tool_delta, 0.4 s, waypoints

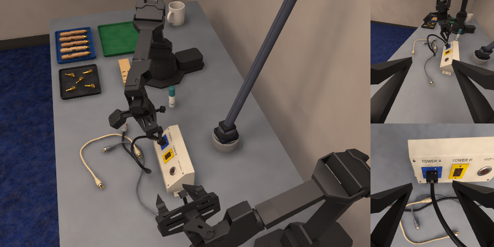R -84 909 813, 26 96 8, 30 0 -96, 66. L -19 787 496, -42 42 81, 89 1 46, 66. Camera 1034, 1 73 68, 100 -1 0

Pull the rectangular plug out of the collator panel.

R499501519499503502500 L500500500
